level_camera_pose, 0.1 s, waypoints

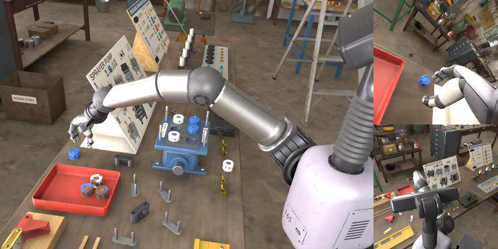R -269 601 834, 0 100 0, -83 0 56, 43, tips 13 11 104, 20 67 105, 5 67 105, -8 34 55. Base. Camera 677, 4 52 85, 100 -8 0
R433650459500600500417500556043t500500500i500500500m500500500r500500500 B500500500

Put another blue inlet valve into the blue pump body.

R430651460500600500416500555044i500499500m500499500r500500499
